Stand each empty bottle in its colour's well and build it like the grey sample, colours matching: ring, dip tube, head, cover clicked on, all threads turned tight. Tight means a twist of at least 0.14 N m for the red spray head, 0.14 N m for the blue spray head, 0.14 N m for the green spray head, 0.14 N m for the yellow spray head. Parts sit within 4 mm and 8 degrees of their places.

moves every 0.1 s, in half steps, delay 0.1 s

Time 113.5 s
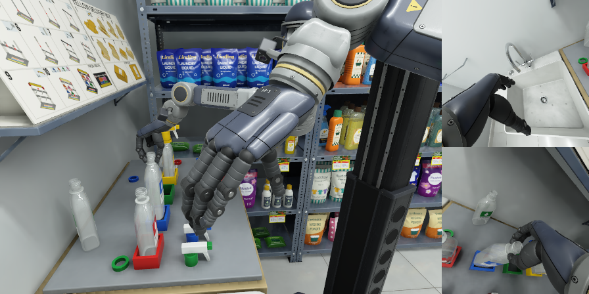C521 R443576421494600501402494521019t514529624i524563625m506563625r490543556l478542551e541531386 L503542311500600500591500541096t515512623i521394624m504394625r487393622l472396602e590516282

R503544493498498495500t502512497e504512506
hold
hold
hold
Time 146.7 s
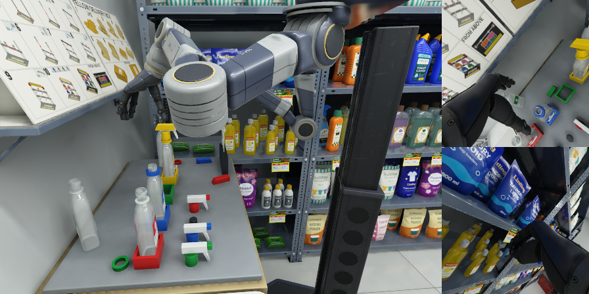C521 R549548541534576555541435565000t515541624i524550625m507550625r490541560l479540555e582570482 L443542424500600500595500468096t515512623i521394624m504394625r487393622l472396602e490516341

B496505437
B496504442
B496504448
B497504454
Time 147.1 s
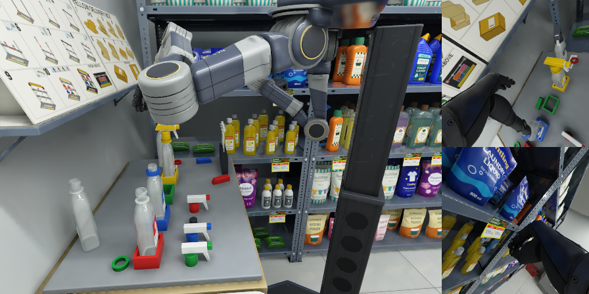C521 R571548542544576547552435556000t515541624i524550625m507550625r490541560l479540555e593570478 L446542447500600500587500451096t515512623i521394624m504394625r487393622l472396602e475516358

B498504460
B498503466
B498502473
B498501481
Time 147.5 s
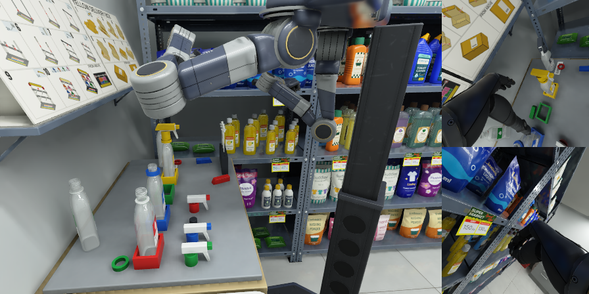C521 R585548541549576542558435549000t515541624i524550625m507550625r490541560l479540555e600570474 L449542461500600500581500441096t515512623i521394624m504394625r487393622l472396602e468516370

B499501489
B500501495
hold
hold
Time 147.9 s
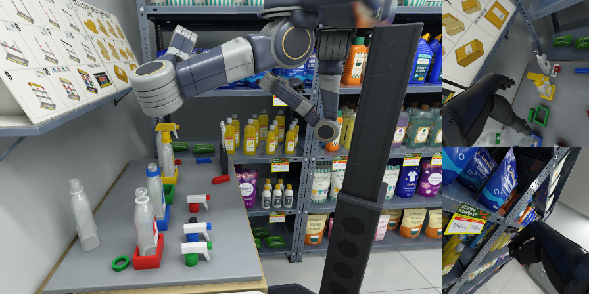C521 R589548540550576540560435548000t515541624i524550625m507550625r490541560l479540555e602570472 L450542465500600500579500439096t515512623i521394624m504394625r487393622l472396602e466516374

hold
hold
hold
hold
Lr500502500
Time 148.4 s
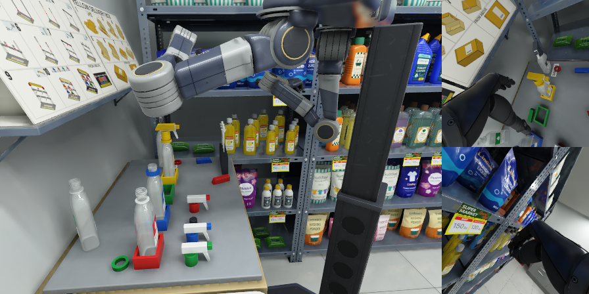C521 R589548540551576540560435548000t515541624i524550625m507550625r490541560l479540555e602570472 L450542465500600500579500439096t515512623i521394624m504394625r487393622l472396602e466516374

Li501500500m501500500r500520501l501508504
Li502500500r501551487l503537506
Li502500500m502500500r502562457l507561486
Lr502541448l506553460
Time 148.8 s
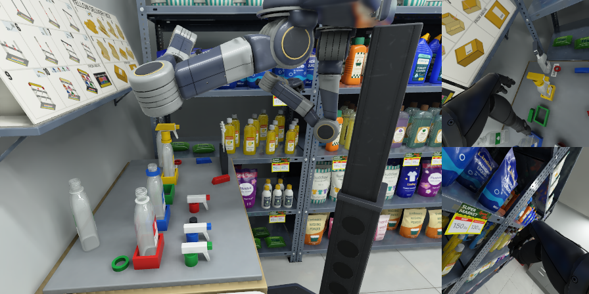C521 R589548540550576540560435548000t515541624i524550625m507550625r490541560l479540555e602570472 L450542465500600500579500439096t515512623i522395624m505394625r488418621l473409608e466516374

Lr502515463l505526456
Lr501501487
hold
L501502498t500496501i501507501m500504500r500499496l500499495
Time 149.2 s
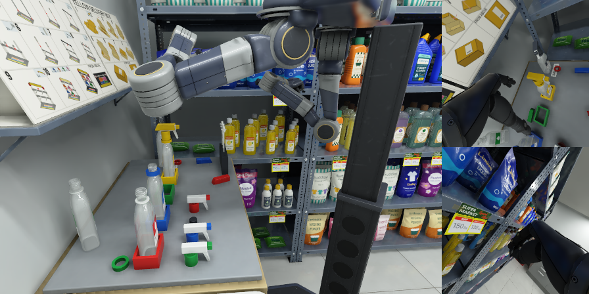C521 R589548540551576540560435548000t515541624i524550625m507550625r490541560l479540555e602570472 L450542465500600500579500439096t515512623i523394624m506394625r490460570l479462565e466516374

L495518496498496499500t500488501i501515501m500512500
L489540491496490498500i500514501m500512500
L482564486496486498500t500487500i500511500m500512500
L478580480496482500500t500488500i500511500m500512500e517536490
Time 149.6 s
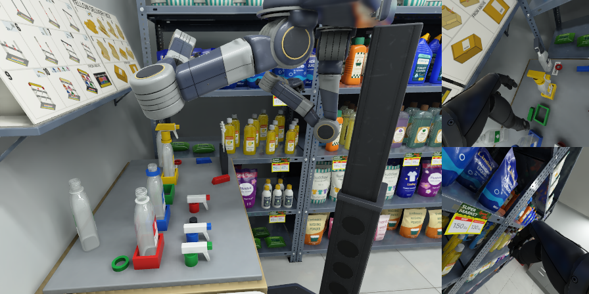C521 R589548540550576540560435548000t515541624i524550625m507550625r490541560l479540555e602570473 L449547464501600499581498442081t515502624i524408626m506404625r490460566l479461560e467519374

L477592473494480499500t500487500i500511500m500512500e519536486
L479598469494480498500t500487500i500511500m500512500e523538488
L477598466494480498500t500489500i500511500m500512500e524540489
L477598466494478498500t500490500i500506500m500510500e525538493
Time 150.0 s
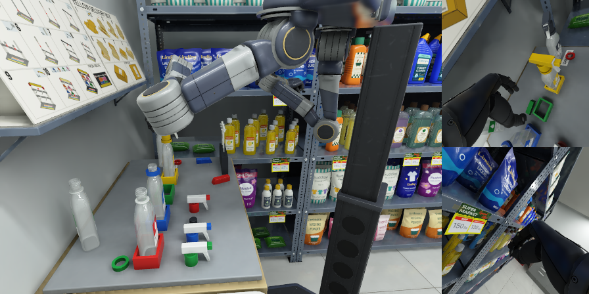C521 R589548540551576540560435548000t515541624i524550625m507550625r490541560l479540555e602570473 L443566458503600495589495454053t515487624i524421626m506419625r490460566l479461560e471527371

L476598466494478498500t500498500i500504500m500505500
L473596467494480498500t500498500m500503500
L470596468493480497500i500502500e518532510
L469598471493478495500t500494499i500504499m500504499r500500498l500500498e513526516
